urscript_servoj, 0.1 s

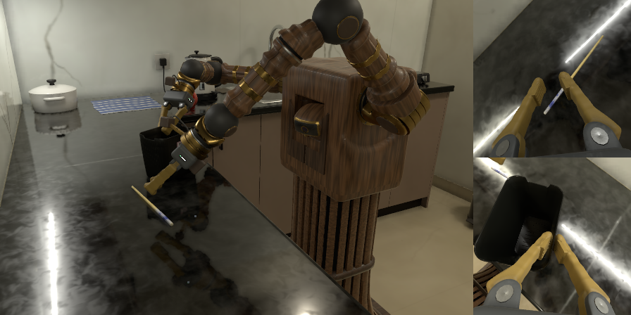R joints 89 58 102 120 71 60 38, 519 -165 975, 58 40 -71, 51 -86 -7, 2. L joints 136 9 20 100 31 5 115, 615 113 937, 65 -30 -70, -51 -86 -10, 26. Torso joints 308. Camera 785 910 1301, -39 -85 -35, -91 42 0
servoj([1.5494, 1.0044, 1.7771, 2.0937, 1.2467, 1.0493, 0.6616]) # right
rq_move(250) # right
servoj([2.3787, 0.1571, 0.3456, 1.7387, 0.5455, 0.0944, 2.0091]) # left
rq_move(188) # left
set_torso([0.308])

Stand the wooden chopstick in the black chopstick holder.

servoj([1.5495, 1.0045, 1.7774, 2.0938, 1.2475, 1.0490, 0.6620]) # right
rq_move(254) # right
servoj([2.3814, 0.2007, 0.2947, 1.6586, 0.4552, -0.1616, 1.8993]) # left
